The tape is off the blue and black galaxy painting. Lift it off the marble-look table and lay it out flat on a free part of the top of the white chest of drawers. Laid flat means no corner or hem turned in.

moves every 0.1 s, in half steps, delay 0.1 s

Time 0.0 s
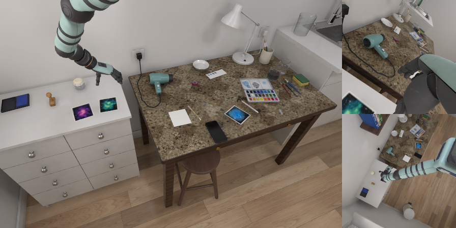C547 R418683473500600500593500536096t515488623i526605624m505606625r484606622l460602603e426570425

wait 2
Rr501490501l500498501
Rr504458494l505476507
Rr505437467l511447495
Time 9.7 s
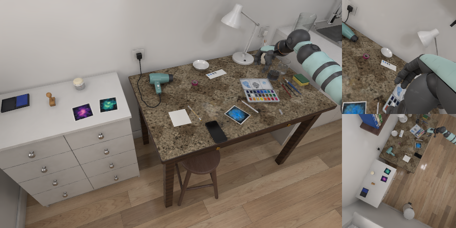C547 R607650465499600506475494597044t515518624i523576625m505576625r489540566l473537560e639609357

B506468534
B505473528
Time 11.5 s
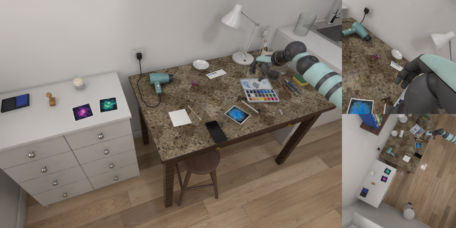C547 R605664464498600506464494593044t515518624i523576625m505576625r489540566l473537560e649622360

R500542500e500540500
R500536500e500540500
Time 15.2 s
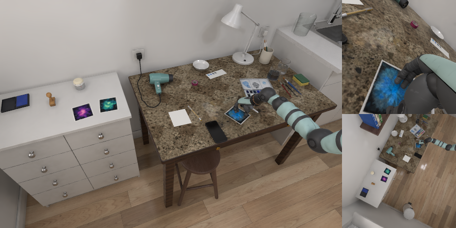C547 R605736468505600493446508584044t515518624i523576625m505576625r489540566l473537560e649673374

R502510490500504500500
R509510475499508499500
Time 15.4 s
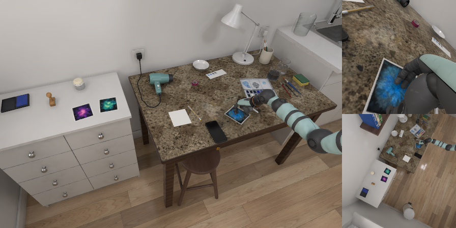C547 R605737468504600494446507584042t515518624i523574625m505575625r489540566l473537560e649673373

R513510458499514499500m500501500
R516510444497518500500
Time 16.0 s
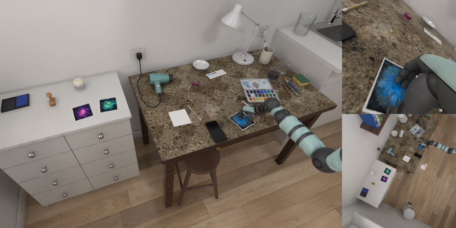C547 R610737452502600494465506593045t515518624i523578625m505577625r489540566l473537560e652685351

R524510432496524498500
R521510440497520497500i500496500
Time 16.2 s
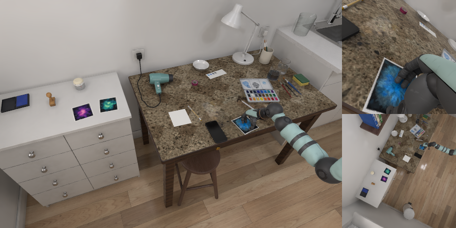C547 R612737444501600494474506596045t515518624i523578625m505577625r489540566l473537560e654687345

R515510451497514497500
R511510462496510498500
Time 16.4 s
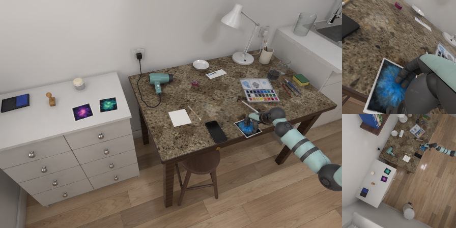C547 R614737439501600494480506598045t515517624i523578625m505577625r489540566l473537560e654688340

R509510478496506498500i500496500
hold
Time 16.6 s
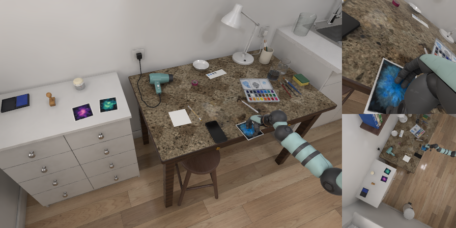C547 R615737437500600494483506598044t515517624i523577625m505577625r489540566l473537560e655688339

hold
R506498489511498500500t500501500m500499500
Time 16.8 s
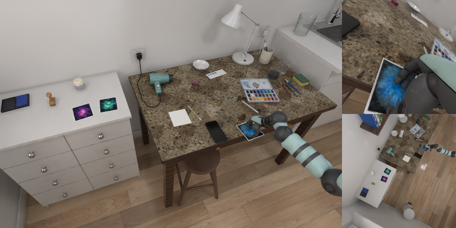C547 R615737436501600494484506598044t515517624i523577625m505577625r489540566l473537560e655688339

R511488482525494504500t500505500i499495500m500495500
R515486472531490507500t500508500i500495500m500492500
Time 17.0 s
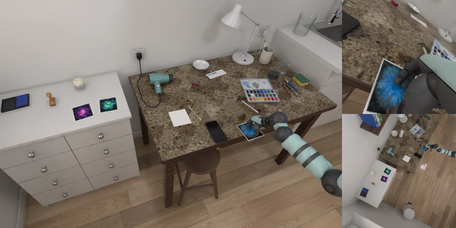C547 R615736435500600500482500598042t515518624i523574625m505576625r489540566l473537560e658689333

R515490469534490507500t500510500i500495500m500490500
R517500465534492507500t500503500i500495500m500496500
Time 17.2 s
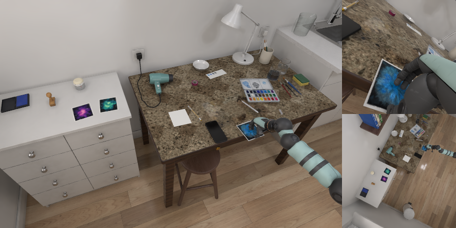C547 R617735433497599513478487597033t515523624i523571625m505571625r489540566l473537560e663690324

R517508462534490510500t500503500i500495500m500496500
R515510469534490510500t500502500i500498500m500499500
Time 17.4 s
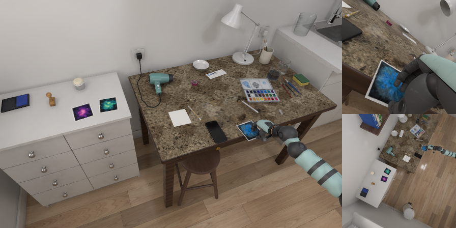C547 R618735430495597522477478595026t515526624i522569625m505567625r489540566l473537560e666690320

R514514476534492510500t501513497i500494498m500493498r500500498l500500498
R508514488532490511500t500501500i500499500m500499500r500500499l500501500
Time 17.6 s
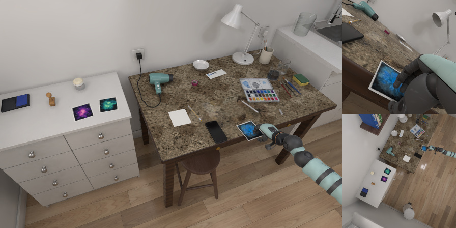C547 R620736427491594534474465590024t515527624i522566625m505566625r489540566l473537560e670690312

R506514492533490513500t500504499i500497499m500498499l500501500
R506514495533490513500t499495501i500502501m500503501r500500501l500500501
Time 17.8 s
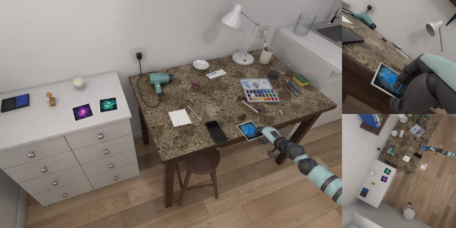C547 R621737426486588545472453584014t516534623i522563624m505563624r489540565l473538558e671689307

R504514496533490513500
R504510502533492513500
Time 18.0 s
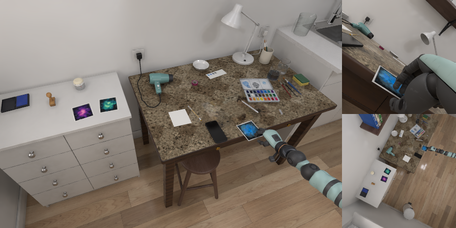C547 R621739425478579557472439574018t515531623i522564625m505564624r489540566l473538559e671688304

R503508503532492514500t500498501
R501508504532494514500
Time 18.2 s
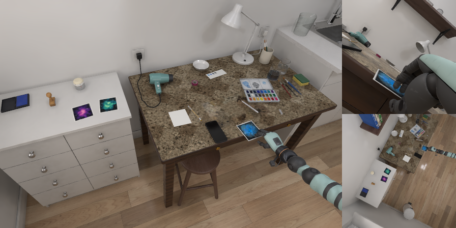C547 R621739426473570566473429565021t515529624i522565625m505565625r489540566l473538559e669689305

R498508507532498514500
R494504514532500514500
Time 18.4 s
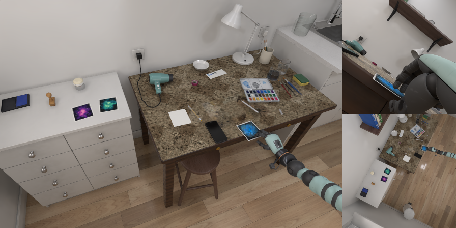C547 R622740426468560573476420555022t515528624i522565625m505565625r489540566l473538559e667689309

R491502519532500514500
R489500521532500514500
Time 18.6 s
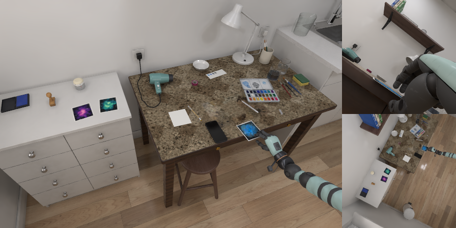C547 R621740428465549580480413545022t515528625i522565625m505565625r489540566l473538559e666690317

R492496518529500514500
R497496511518500508500
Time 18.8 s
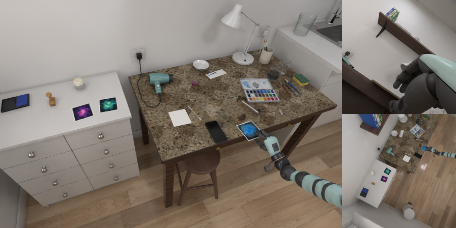C547 R619739431463537585485407534022t515528625i522565625m505565625r489540566l473538559e664690326

hold
hold
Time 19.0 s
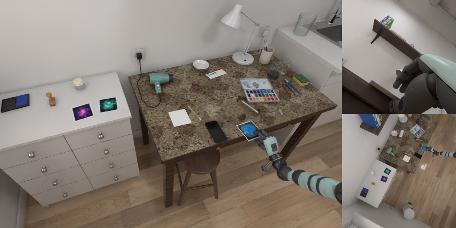C547 R619739432462531587487405529022t515528625i522565625m505565625r489540566l473538559e663690329

hold
Rt500503500i500498500m500499500
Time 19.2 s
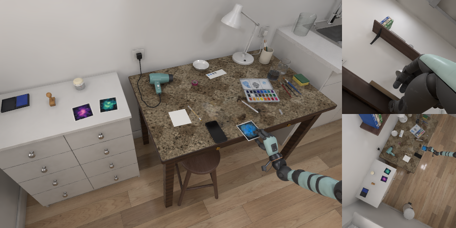C547 R619739431462531587487405529022t515528625i522565625m505565625r489540566l473538559e663690329

Rt500506500i500495500m500496500
hold
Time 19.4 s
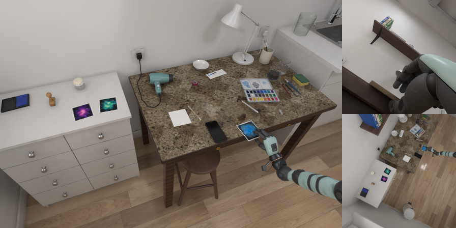C547 R619739432462531587487405529020t515529625i522564625m505565625r489540566l473538559e663690329

Rt500505500i500495500m500496500
Rt500505500i500495500m500496500
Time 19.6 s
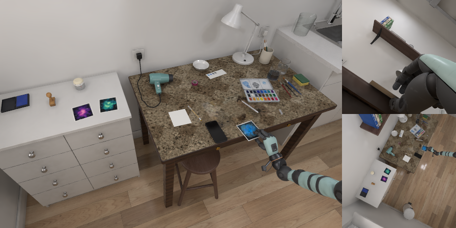C547 R619739432462532587487405529013t515533625i522561625m505562625r489540566l473538559e663690329

Rt500505500i500495500m500496500
Rt500505500i499494500m500495500
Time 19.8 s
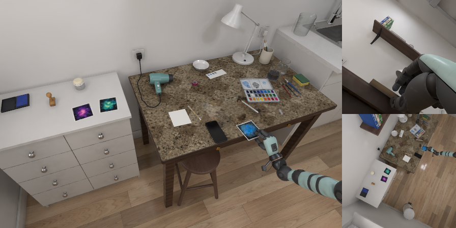C547 R619739432462532587487405529008t515536625i521558626m505560625r489540566l473538559e663690329

Rt500505500i499494500m500495500
Rt500505500i499494500m500495500
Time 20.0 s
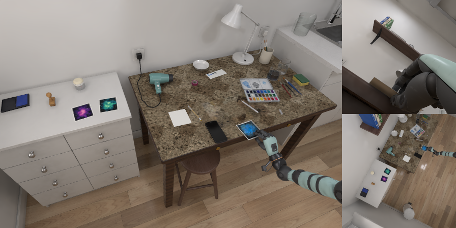C547 R619739432462532587487405529003t515538625i521556626m505558625r489540566l473538559e663690329

Rt500506500i499493499m500495500
Rt500507499m500495500
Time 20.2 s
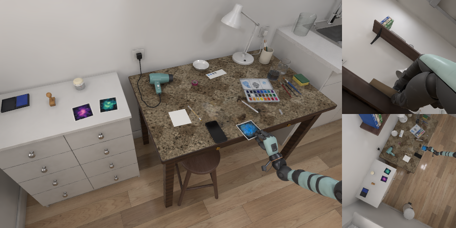C547 R619739432462532587487405529000t515540625i521553626m505554626r489540566l473538559e663690329

Rt500506499m500494499
Rt500503498i500497499m500493499
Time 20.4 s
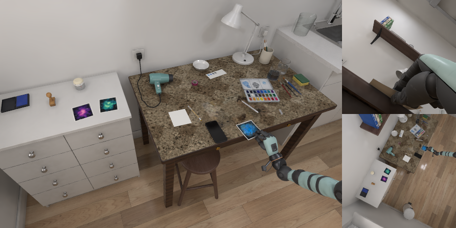C547 R619739432462532587487405529000t515539626i521551626m505553626r489540566l473538559e663690329

Rt501510497i500496498m500497498r500500499l500500499
Rr500500498l500500498
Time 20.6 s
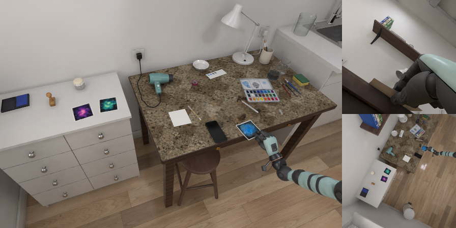C547 R619739432462532587487405529000t514538626i521550626m505551627r489540566l473538559e663690329

R500496500
R500490500r500500498l500500498
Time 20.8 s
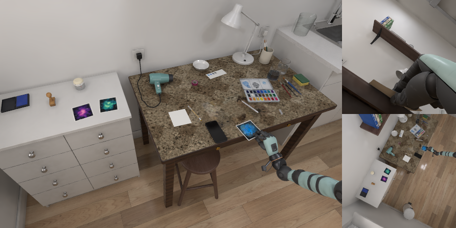C547 R619739432462532587487405529000t515539626i521550625m505552626r489540565l473538558e663690329

R499476501
R498460504
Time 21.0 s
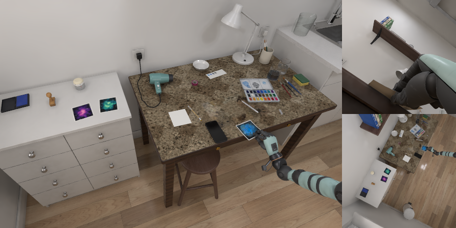C547 R619737432462532587487405529000t515539626i521550625m505552626r489540564l473538557e664690326

R497440508
R495424515
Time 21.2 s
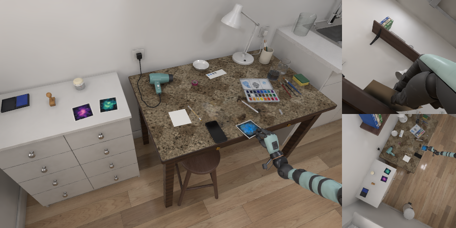C547 R619732432462532587487405529000t515539626i521550625m505552626r489540563l473538557e665690321

R491418522
R488418528
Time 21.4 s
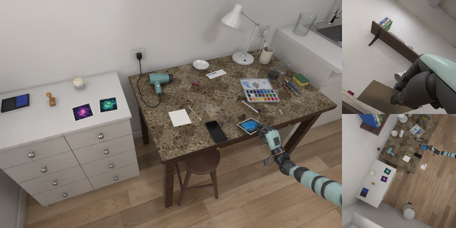C547 R618723434462532587487405529000t515539626i521550625m505552626r489540563l473538557e666690317

R485424533r500500499
R486434535
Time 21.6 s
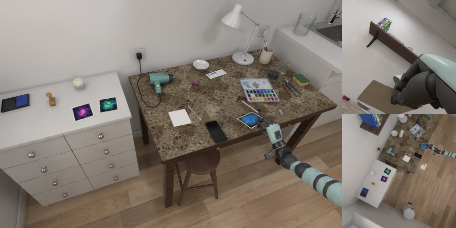C547 R617716437462532587487405529000t515539626i521550625m505552626r489540563l473538557e666690316

R486446532
R489460524
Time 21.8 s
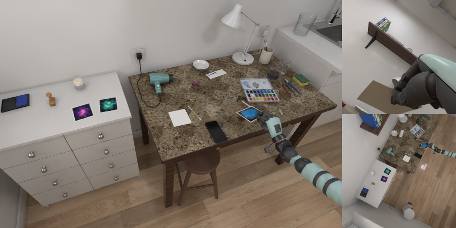C547 R615707442462532587487405529000t515539626i521550625m505552626r489540562l473538557e666690318

R494478514
hold
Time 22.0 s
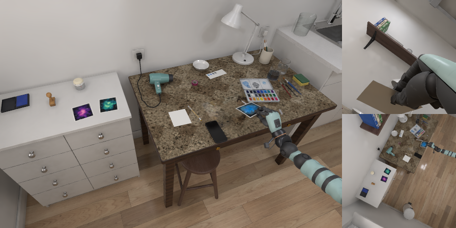C547 R614703444462532587487405529000t515539626i521550625m505552626r489540562l473538557e665690319

R500500500
hold
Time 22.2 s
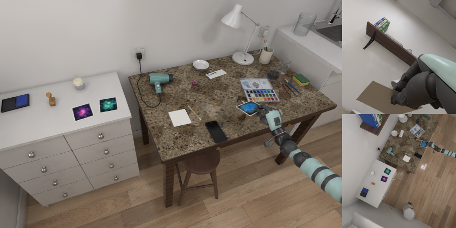C547 R614703444462532587487405529000t515539626i521550625m505552626r489540562l473538557e665690319

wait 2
B500502500
B500506500
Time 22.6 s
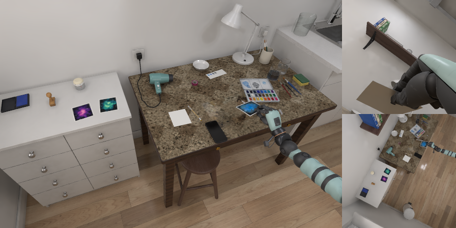C547 R614703444462532587487405529000t515539626i521550625m505552626r489540562l473538557e665690319

B501511500
B501516500
